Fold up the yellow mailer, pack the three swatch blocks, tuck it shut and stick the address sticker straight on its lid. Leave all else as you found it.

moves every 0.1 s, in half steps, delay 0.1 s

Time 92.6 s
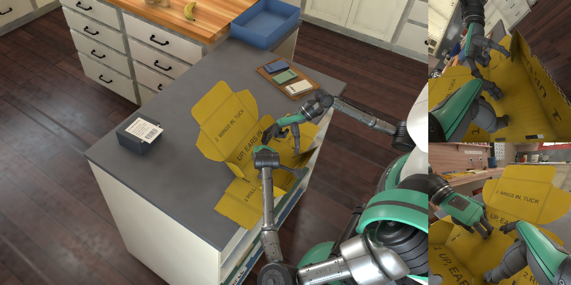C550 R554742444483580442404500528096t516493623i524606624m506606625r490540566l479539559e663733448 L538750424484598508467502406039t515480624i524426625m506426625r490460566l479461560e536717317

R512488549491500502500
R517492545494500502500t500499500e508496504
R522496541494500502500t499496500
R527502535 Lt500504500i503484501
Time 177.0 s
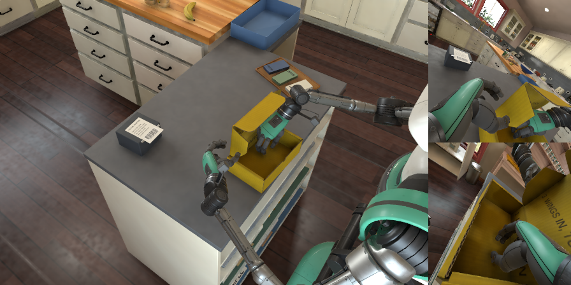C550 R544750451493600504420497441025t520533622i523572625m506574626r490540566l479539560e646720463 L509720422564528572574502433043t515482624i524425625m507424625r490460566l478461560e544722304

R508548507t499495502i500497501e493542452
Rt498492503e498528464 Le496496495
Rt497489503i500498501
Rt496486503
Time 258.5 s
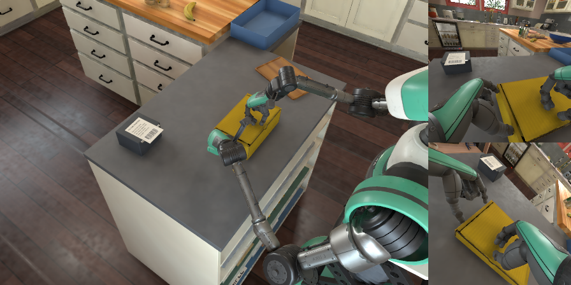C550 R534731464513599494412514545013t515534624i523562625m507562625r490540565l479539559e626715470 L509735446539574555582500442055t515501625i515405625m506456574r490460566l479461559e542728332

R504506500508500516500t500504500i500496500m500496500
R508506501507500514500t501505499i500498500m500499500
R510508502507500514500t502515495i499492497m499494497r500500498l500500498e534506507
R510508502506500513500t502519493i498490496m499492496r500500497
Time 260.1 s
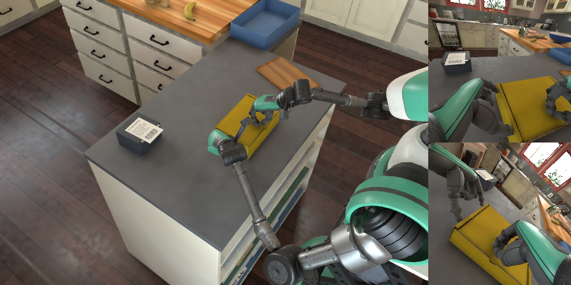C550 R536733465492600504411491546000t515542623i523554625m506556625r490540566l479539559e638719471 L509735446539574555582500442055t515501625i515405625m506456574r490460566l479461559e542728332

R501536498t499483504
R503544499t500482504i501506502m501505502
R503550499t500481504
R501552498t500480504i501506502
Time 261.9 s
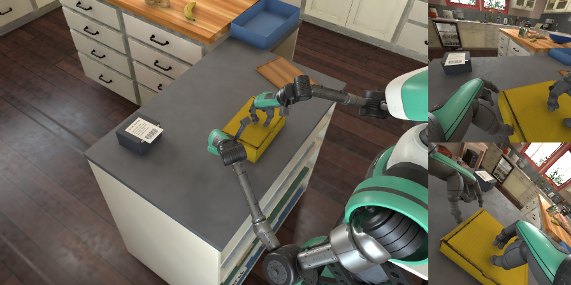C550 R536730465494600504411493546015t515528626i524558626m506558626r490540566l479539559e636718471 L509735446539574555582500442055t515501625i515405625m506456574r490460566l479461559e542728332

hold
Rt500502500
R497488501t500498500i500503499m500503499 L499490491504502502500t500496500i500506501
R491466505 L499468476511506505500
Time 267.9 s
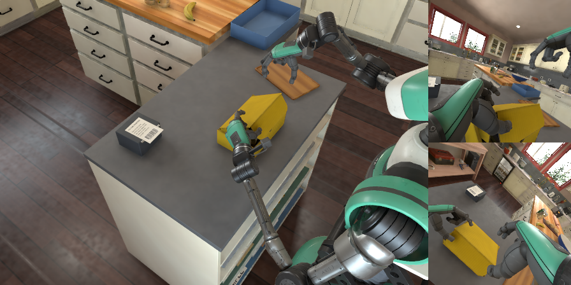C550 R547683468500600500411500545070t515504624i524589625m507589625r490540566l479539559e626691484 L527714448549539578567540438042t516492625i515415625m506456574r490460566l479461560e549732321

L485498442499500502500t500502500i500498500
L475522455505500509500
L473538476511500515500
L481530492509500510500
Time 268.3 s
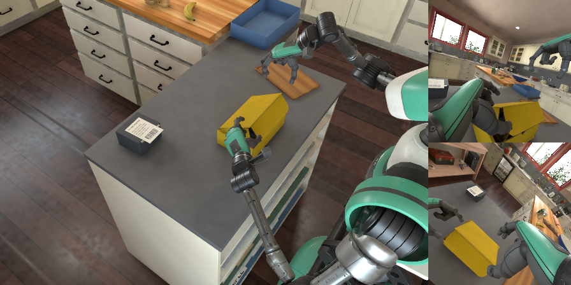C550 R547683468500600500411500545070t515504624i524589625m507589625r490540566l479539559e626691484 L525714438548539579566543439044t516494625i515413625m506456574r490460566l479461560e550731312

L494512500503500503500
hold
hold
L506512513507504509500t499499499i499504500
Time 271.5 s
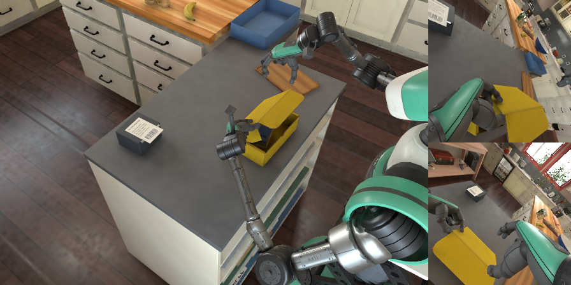C550 R547683468500600500411500545070t515504624i524589625m507589625r490540566l479539559e626691484 L529713445578527557562453438011t511472623i517436624m506456568r490460560l479461554e536722329

R523516544488506508500t500495500i500505500m500505500e565502520 Li498498501m500499498l500499499
R540528577480512513500e599516521 Lm500500501r499498501l500499501
R550532589474514515500e606526511 Lm500500503r499499502l500500502
R548538584472514515500 Lt505498500m500501504r500500503l500501503
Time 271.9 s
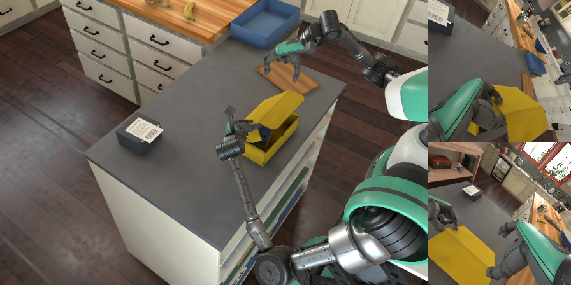C550 R551686477494600492413499549079t515500624i524594625m507594625r490540566l479539559e639692487 L529713445578527557562453438013t510474624i517436624m506456566r490459558l479460553e536722329

R542546571474514515500 Lt505499500m500500503r500501503
R536558556474514515500e582542479 Li499497501m500500503l501501502
R530572538474514515500e573548469 Lr500500502l501500502
R523584522474514515500 Lm500500502r500500502
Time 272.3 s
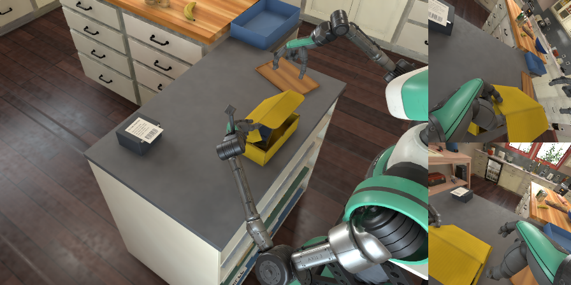C550 R560696491481595474418499557080t514500624i524594625m507594625r490540566l479539559e659700485 L529713445578527557562453438013t510474624i517436625m506456570r490460562l478461556e536722329

R519590508474514515500
R517594500474514515500 Li498497500m500500501l500500501
R512596496474512515500 Lm500500501r500500501
R506590491478510513500
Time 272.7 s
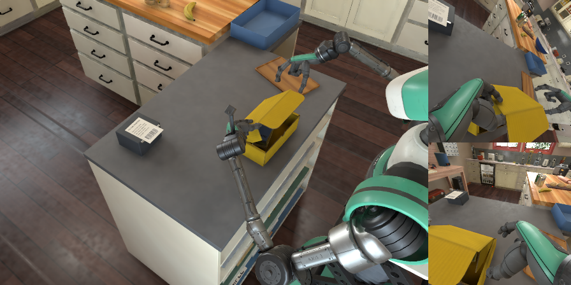C550 R564715494466584459424502565080t514500624i524594625m507594625r490540566l479539559e673710476 L529713445578528557562453438013t511474624i517436625m506457572r490460564l479460558e536722329

R491570479486506507500
R481548473
R484532481
R494524493
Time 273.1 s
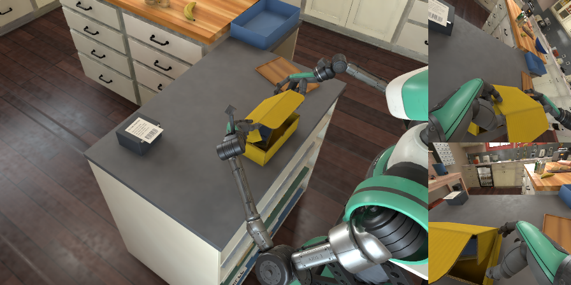C550 R562730490459577451427504568080t514500624i524594625m507594625r490540566l479539559e676718467 L529713445578528557562453438013t511474624i516435624m506457573r490460565l479461558e536722329

R501520498
R503518499
hold
R499512497t495501500
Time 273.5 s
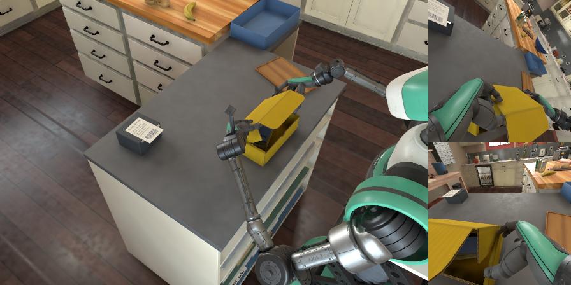C550 R562733489459577451427504568081t519498624i524594625m507594625r490540566l479539559e676719466 L529713445577528557562453438013t510474624i516435625m506457573r490460565l479461558e536722329

Rt493501500
Ri499500500
R497512497t492502500 Lt505500501m500500501
R496514498t491502500 L498502504t504506501i498491501r500500501l500500501
R494516500501500498500t490502500i499500500 L495502507t504515501i498482501m500500501
R490516504t490503500 L490500509t504519500i499479500m500500501r500500501
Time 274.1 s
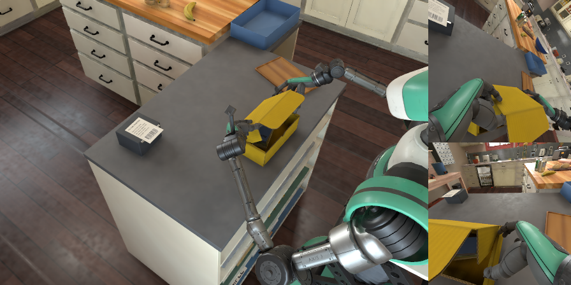C550 R562733489458577451427504569082t519497624i524594625m507594625r490540566l479539559e676719467 L529713445578528557562453438018t511476624i515430625m506457573r490460565l478461559e536722329

R486516507t489505500 L488498513500500500500t503518500i500486500
R485516511t490507500 L486504518503502503500t503514499
R481514514t489510500i500501500 L487508523506502507500t503510499
R479512515t494510501i500499500m500499500 L486510524505502509500t503506499
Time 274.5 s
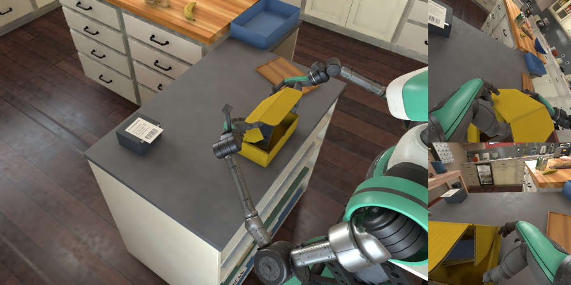C550 R559734491460577450427506568088t518491623i523594625m507594625r490540566l479539559e673719468 L526714448578528556562455436047t514496624i515412626m506457574r490460566l478461559e535722332

R479512515t496514502i500496500m500496500r500500498l500500499 L485512526505502509500
R478512517t496507501i501500500m499500500r499500500l500500501 L483512526505502509500t502500500
R478510517t494508501m500502500 L485510522506502511500t501498501
R479510515t492509501r500500501l500500501 L490504513512500518500t501496501
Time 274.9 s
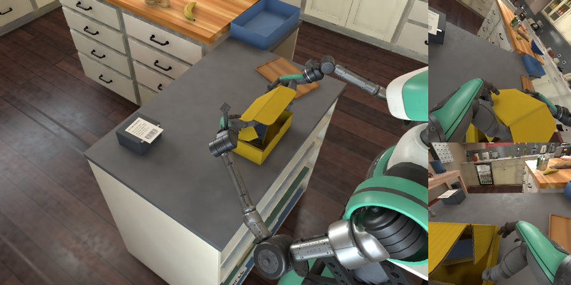C550 R555734495460577450427506568084t520494624i524593625m506593625r490540566l479539559e668720470 L523716453577531556564462433051t516500623i515412626m506457574r490460566l478461559e535721336

R482510512t491510501i500501500m500501500 L495500507519500523500t500496501
R485510511t490512501 L498500504521500524500t500496501
R485510509t489513501 L501502503520498525500t500496501
R491510507t489514501 L503502499520498525500t500497500
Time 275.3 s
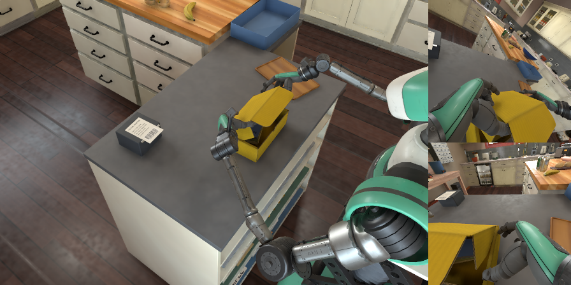C550 R551734497460577450427506568085t520494624i524594625m506594625r490540566l478539560e664719471 L522717454572535560568483429047t516496625i515412626m506457574r490460566l478461559e537723335

R494512504t488514501 L504502495517500522500
R497512503t487512500 L503500497510500513500t499500500
Rt486513500 Lt499501500
Rt486513500
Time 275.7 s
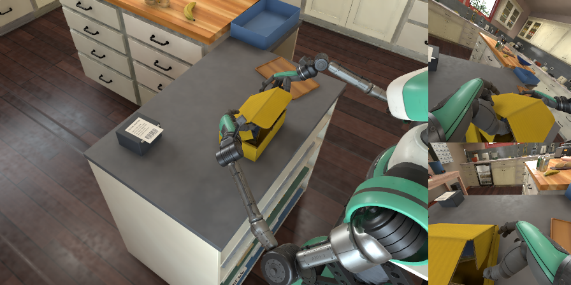C550 R550734498460577450427506569082t519497624i524594625m506594625r490540566l478539560e662719471 L523717453567538564569499428045t515494625i515412626m506457574r490460566l478461559e540726332

Rt485514500
hold
Rt485514499
Rt484515499 L496502505
L495504507
Rt484513499
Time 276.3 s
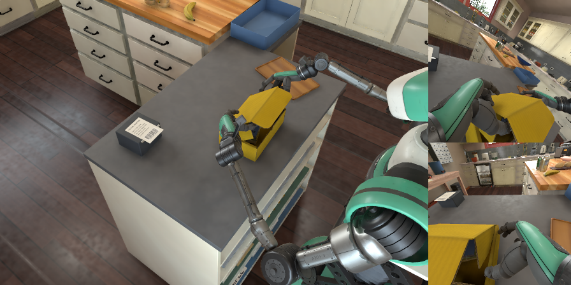C550 R550733498459577450428506569080t518500624i524594625m506594625r490540566l478539560e662719471 L522717454567538564569499428045t515495625i515412626m506457574r490460566l478461559e540726332

Rt483513499 L498502504
hold
Rt483513499
R498506504t482513499 L504506491
R498490504 L512510470
R498488499506496500500t484510498 L510506450500498500500
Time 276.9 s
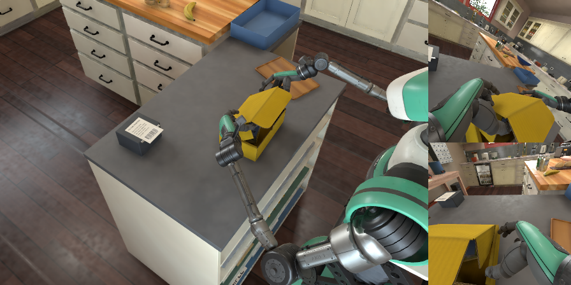C550 R550733498460577450428507569077t515502625i524594625m506594625r490540566l478539560e662719471 L523717453567538564570499428045t515495625i515412626m506457574r490460566l478461559e541726331

R499494491510488497500t490506498 L499498433499496502500
R499500487513484494500t495501499 L504490432496488505500
R499502487514484493500t496498499 L525482450493478506500
R500508489511488494500t498495500 L542480487493476506500
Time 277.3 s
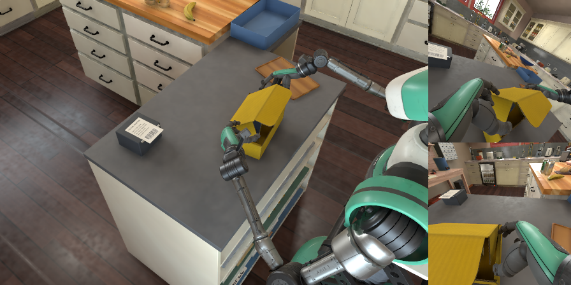C550 R550731497465580452423505564068t503511624i524594625m506594625r490540566l478539560e661718473 L524717440563540567573499432045t515495625i515412626m506457574r490460566l478461559e543727318

R502516494t500493500 L549486528496484505500
R501522498t502491500 L538494539
R500528500t503492500 L516498524500498500500
R498528499t502493499
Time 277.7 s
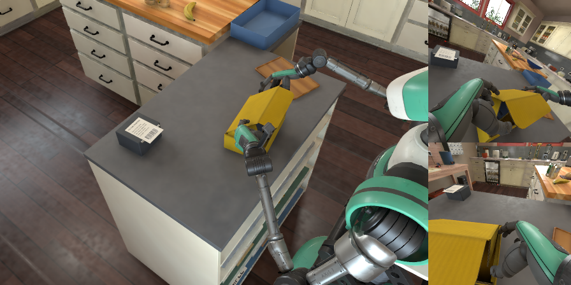C550 R550731496469583454420504561075t509504624i524594625m506594625r490540566l478539560e660717474 L533714442553544573581500441045t515495625i515412626m506457574r490460566l478461559e547730318

R500524496t500496499 L498500499500500500500
hold
hold
Rt493502500 L496502498
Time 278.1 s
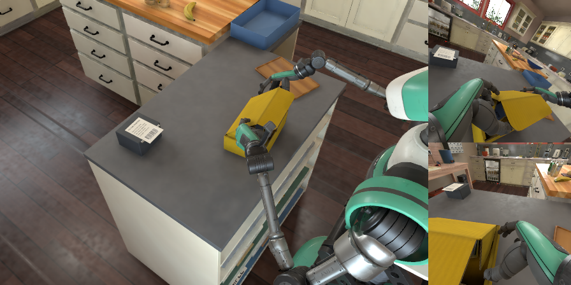C550 R550733496470583453420505560083t518496624i524594625m506594625r490540566l478539560e660717474 L533714443552544573581500442046t515495625i515412626m506457574r490460566l478461559e548731319

Rt492503500 L486502477
L475500455498500499500
Rt490504501 L478488459494496489500
Rt490505501 L487478478489492478500
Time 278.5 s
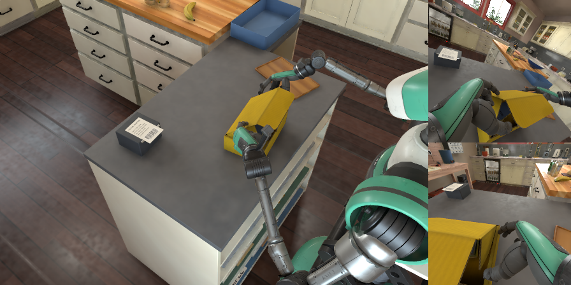C550 R550733496470583453420505560083t518496624i524594625m506594625r490540566l478539560e660717474 L530714438552544573581500442046t515495625i515412626m506457574r490460566l478461559e547729314

Rt490505500 L498474499486492475500e477490519
Rt490506500 L507474516486492477500
L518484540491496485500
Rt489507500 L527496556
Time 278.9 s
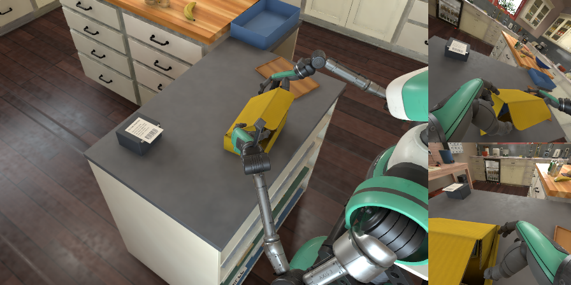C550 R550733496470583453420505560083t517497624i524594625m506594625r490540566l478539560e660717474 L529709436555542572583481448046t515495625i515412626m506457574r490460566l478461559e543727317

L520500541
Rt488508499
L499500502
Rt488509499
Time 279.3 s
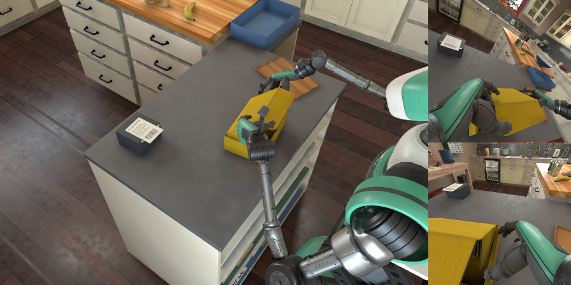C550 R550733496470583453420506560082t517497624i524594625m506594625r490540566l478539560e660717474 L534708443556542572583478448046t515495625i515412626m506457574r490460566l478461559e543728325

Rt488509500
Rt488509500
L501510503501500507500
Rt487510500 L506524502510498519500
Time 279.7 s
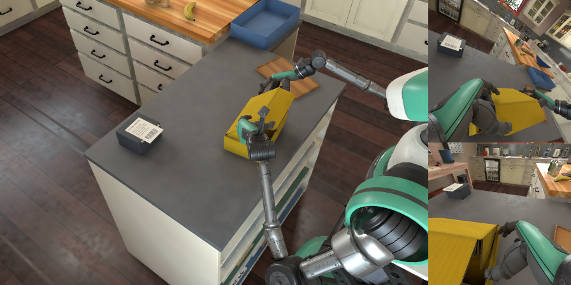C550 R550733495470583453420506560082t516497624i524594625m506594625r490540566l478539560e660717474 L534708443556542572583479448046t515495625i515412626m506457574r490460566l478461559e543728325

L511534500514498525500
Rt487511500 L515538495515500528500
Rt487511500 L513534494516500530500
Rt487511500 L508532497516500530500
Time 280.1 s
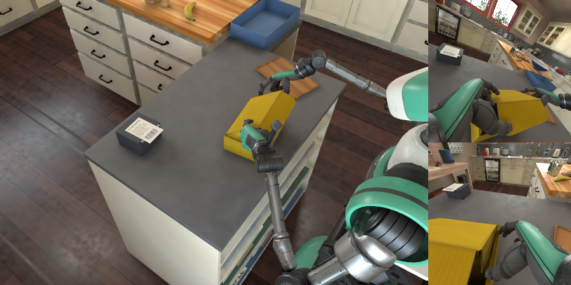C550 R550733495470583453420506560081t516498624i524594625m506594625r490540566l478539560e660717474 L536715442547544577585501447046t515495625i515412626m506457574r490460566l478461559e548731318

Rt487511500 L498528504514500525500
Rt487512499 L485524511510500519500
L472520517502500505500
L463514522494500487500
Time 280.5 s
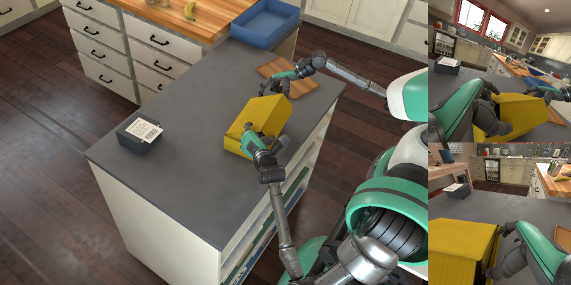C550 R550733495470583453420506560080t515499624i524594625m506594625r490540566l478539560e660717474 L535721443540544580583520448047t515496625i515412626m506457574r490460566l478461559e553733313

L468508520492500484500
L482504512495500491500t499497500
hold
Lt499496499
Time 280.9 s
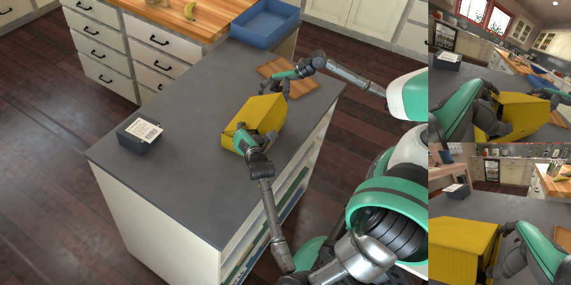C550 R550733495470583453421505561079t516500624i524595625m506594625r490540566l478539560e660717474 L530722446543544579584511447047t515497624i515412626m506457574r490460566l478461559e548731317

Rt487509499i500498500
L495502507501502503500
Rt487508499 L489504511504508506500t499497500
Rt487508500 L482508512502508505500
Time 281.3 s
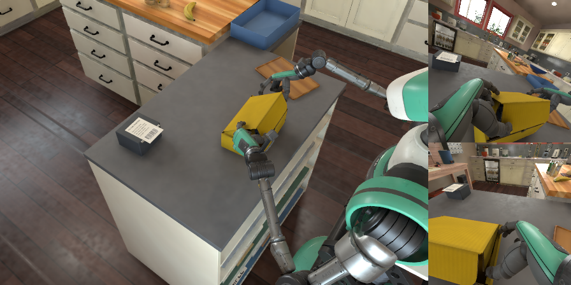C550 R550733495470583453421505561079t516501624i524595625m506594625r490540566l478539560e660717474 L530722446544544578583512446047t515496624i515412626m506457574r490460566l478461559e548731317

Rt487507500i500498501 L480510511498504499500t499496501
L485508511
hold
Rt487506499
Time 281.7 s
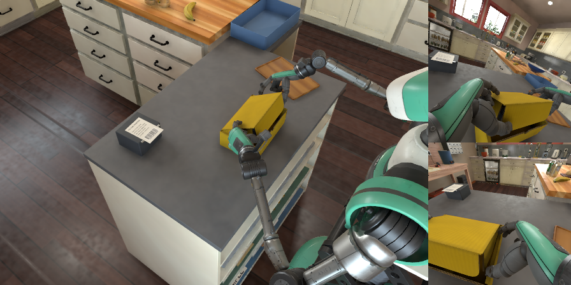C550 R550733495469583453421505561078t516501625i524594626m506594625r490540566l478539560e660717474 L527724448546544577582513444046t516495624i515412626m506457574r490460566l478461559e544728318

hold
Rt487505499 Lt498497500
R498520499501498498500 L498502506500502500500
R498522499500498496500 L495502507500506500500
R500524500498498495500t488504499i500499500 L493508506501508503500
L493514506503504503500
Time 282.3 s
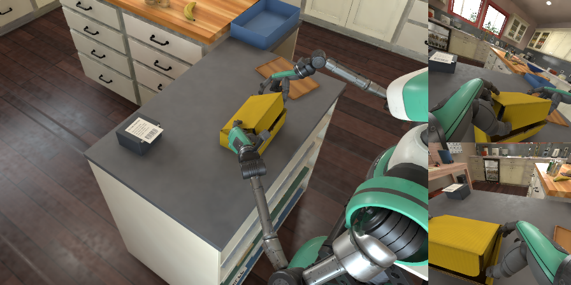C550 R550732495470583453421506561078t515501625i524594626m506594625r490540566l478539560e659717474 L527724448548544576581513442046t514495624i515412626m506457574r490460566l478461559e543727318

Rt489503498 L496518505504500506500t499497500
Ri498499499 L499522502505500509500
R500522500t489502499i498499500 L503520499506500511500t499497500
Ri497499500 L505518498t500497500
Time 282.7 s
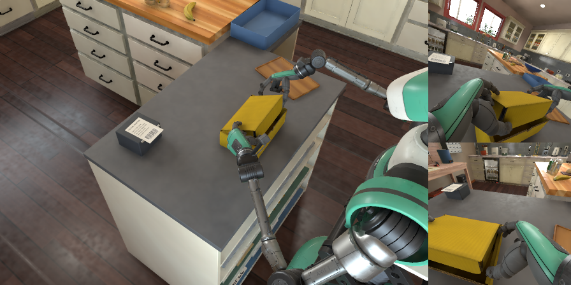C550 R550733495470583452421507561078t515501624i525594625m506594625r490540566l478539560e659717474 L527727449547544577579518441046t515495624i515412626m506457574r490460566l478461559e543727317

R500522500 L505512498
Rt490502499
Rt490501499 Lt500498500i500502500
Li500503500
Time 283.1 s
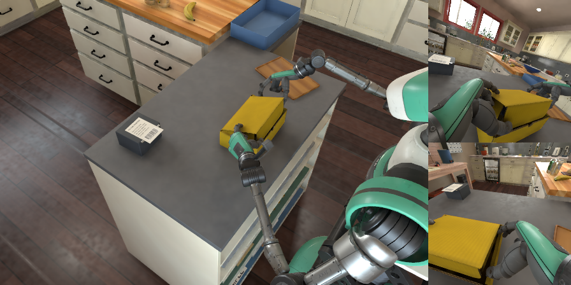C550 R550733495470583452421506561078t515501624i524594625m506594625r490540566l478539560e659717474 L528729448545544578578522442046t516494624i515410625m506457574r490460566l478461559e544728315

Ri497500500 Lt501498500
R501518498t491501499 L504504502496498494500t500505500i499496500
R501512498 L513504499490492487500t500508500i499493500
R502498501t492500499 L514504497483490484500t500508500i499494500
R504482506i498500501 L510502497479492487500t499504500i499497500
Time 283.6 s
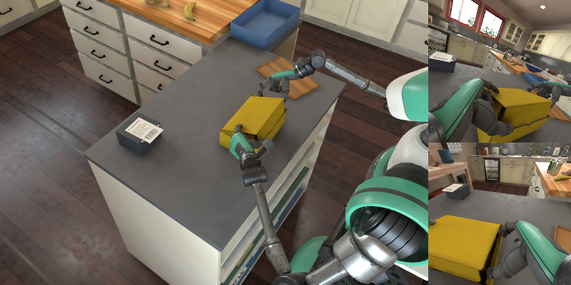C550 R550732495470583452421507561079t513501624i523594625m506594625r490540566l478539560e659717474 L529729447545544577581517443053t516499624i515405625m506457574r490460566l478461559e547730316

R501460503503494499500t504506500i500492500m500494500 L506502500477496493500
R497442492504488500500t508511501i502488500m500489500 L506504500476500497500
R494448483508482501500t507512501i502489500m500488500 L505506498475500503500
R492470477512474503500t503512500i501489500m500488500 L504510500475500509500
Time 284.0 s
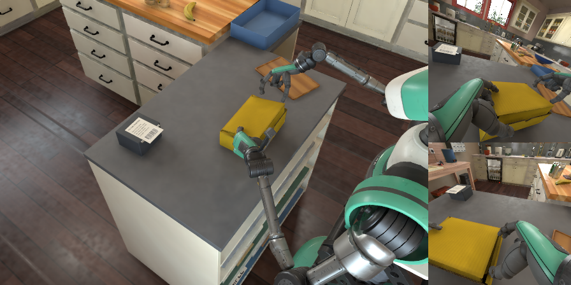C550 R550725495474584452418507557066t512506624i523587625m506589625r490540566l478539560e657714476 L531730447546554571583502445059t515503624i515402625m506457574r490460566l478461559e548731320

R493490475514468503500t501510500i500488500m500488500 L504512502476500512500i500501500
R495496476514466503500t500509500i500493500m500490500 L503512503478500513500
R495498476516468504500t501511498i499494499m500494498r500500498l501500499 L501510503485500511500i499502500
R493500475516468504500t500499500i500498500m500499500r500500499
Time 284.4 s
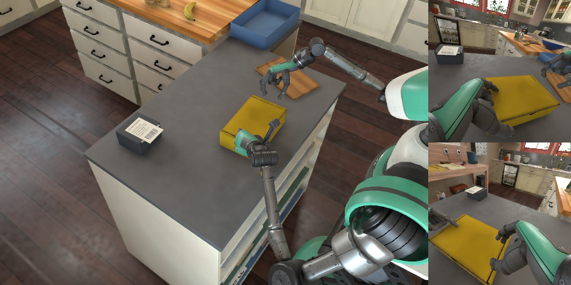C550 R549721490482588456407500538039t515520624i524573625m506573625r490540566l478539560e654713478 L531733446540569560583500445059t515503624i516402625m506457574r490460566l478461559e545729324

R493500475514468503500t500498500i500499500r500500501 L500504500
R493498475514468503500t501511498i500494499m500494499r500500499l500500499 L500506500498500499500i498502500
R495500476514468503500t500501500i500499500m500499500r500500501l500500501 L500502500
R495500476516468504500t500507499i500496499m500497499r500500499l500500499 L500492500i498503500
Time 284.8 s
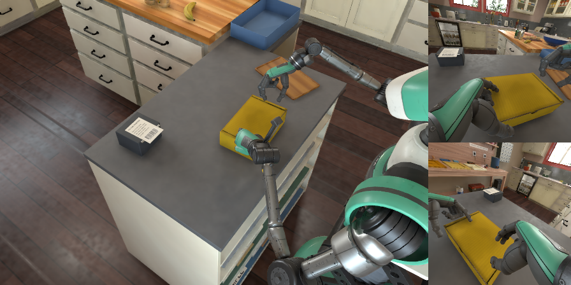C550 R548721485490592463401494514031t515524624i523570625m506571625r490540566l479539559e650712478 L531733446538572558583501445058t515503624i516402625m506457574r490460566l478461559e544729325

R493500475516468504500t499494501i500503501m500502501r500500501l500500501 L496480500493500501500
R493498475514468503500 L486466503483500510500
R495500476514468503500 L473466502474500515500i501499500
R495500476514468503500 L462482502471500518500
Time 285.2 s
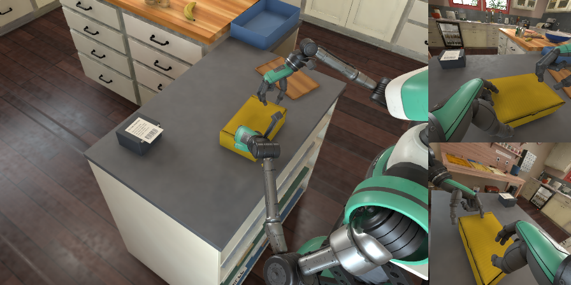C550 R547721480495596472401492488030t515525624i523570625m506570625r490540566l479539560e646711479 L530730446535577553583500445057t515503624i514405625m506457574r490460566l478461559e541727329

R495500474514468502500 L455494503471500518500
R495498474516468504500 L454498503471500518500
R495500474514468503500 L462498502480500513500e475468524
R495498474514466503500 L482500501491500507500
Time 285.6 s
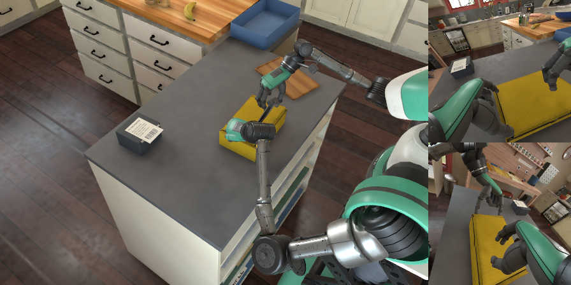C550 R546721475499598482407492464033t515523624i523571626m506570625r490540566l479539560e642710479 L520728446523591535584499445058t515503624i515404625m506457574r490460566l478461559e534720338

R495498474514466503500
R497500475516468504500
R497500475516468504500
R495500474514468503500
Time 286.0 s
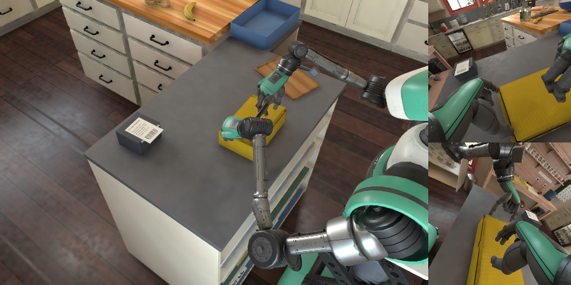C550 R545721470499600493419495441033t515523624i523571626m506570625r490540566l479539560e637709479 L517728446521593531584500445058t515503624i515404625m506457574r490460566l478461559e532717339

R495500474514468503500
R497500475514468503500
R498498480512476503500
hold
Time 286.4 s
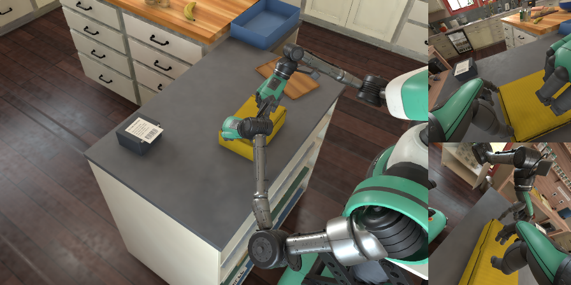C550 R544721465497600504437501423033t515523624i523571626m506570625r490540566l479539560e633707478 L518728446521593531584500445058t515503624i515404625m506457574r490460566l478461559e532717339

hold
hold
hold
hold
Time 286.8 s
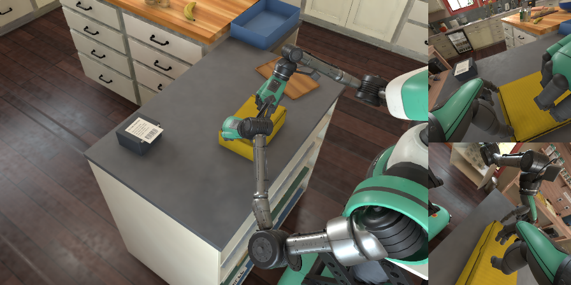C550 R543721464497600506440503420033t515523624i523571626m506570625r490540566l479539560e632707478 L518728446521593531584500445058t515503624i515404625m506457574r490460566l478461559e532717339

L502498496
hold
R500500500500498500500
hold
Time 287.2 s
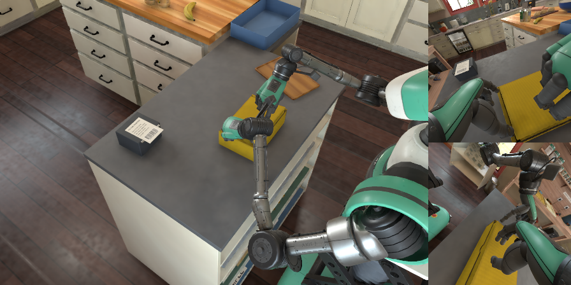C550 R543721464497600506440503420033t515523624i523571626m506570625r490540566l479539560e632707478 L518728446521593531584500445058t515503624i515404625m506457574r490460566l478461559e532717339

hold
R517520526500502500500 L501498498
R532540550500504500500 L503498499497502501500
R527548541500504500500 L503502503489502506500
